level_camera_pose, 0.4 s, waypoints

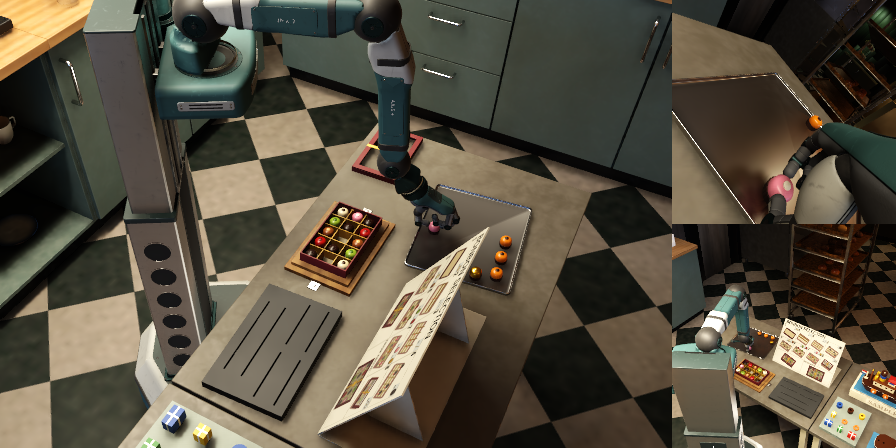R 261 1216 1183, 0 100 0, 99 0 -16, 12, tips 18 28 106, 17 65 107, 6 43 71. Base. Camera 1231, 1 71 70, 100 -2 0
R565804546500600500599500484012t500500500i500500500m500500500 B500500500

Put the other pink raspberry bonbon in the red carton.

R565801546500600500599500483008t500502500i501498499m500500497
